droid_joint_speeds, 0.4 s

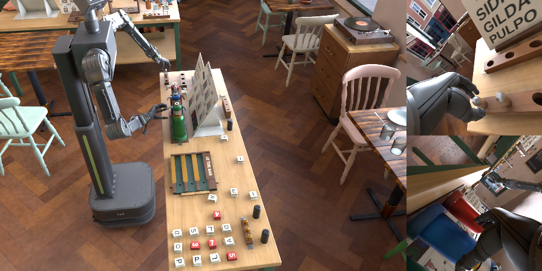R joints 14 37 -87 96 -100 -50 39, 369 -37 111, 100 -1 0, 1 100 0, 81, tips 13 -8 104, 18 87 105, 3 87 105, -11 87 102, -23 85 87. L joints 35 79 -90 83 4 -21 111, 380 555 55, 0 0 -100, -87 -50 -1, 28, tips 12 -19 105, 20 -60 105, 6 -60 105, -8 -34 56, -18 -33 50. Torso joints 864. Base. Camera 414 -1614 1312, 8 74 -66, 99 -12 -1

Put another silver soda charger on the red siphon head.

[0.00, 0.00, 0.00, 0.00, 0.00, 0.00, 0.00, 0.00, 0.000, 0.000, 0.000, 0.000, 0.000, 0.000, 0.000, 0.000, 0.000, 0.000, 0.000, 0.000, 0.000, 0.000, 0.000, 0.00, 0.00, 0.00, 0.00, 0.00, 0.00, 0.00, 0.77, 0.000, -0.017, 0.000, -0.001, 0.014, -0.001, 0.000, 0.013, 0.000, 0.000, 0.000, 0.000, 0.000, 0.000, 0.000, 0.000, 0.000, 0.000, 0.000]
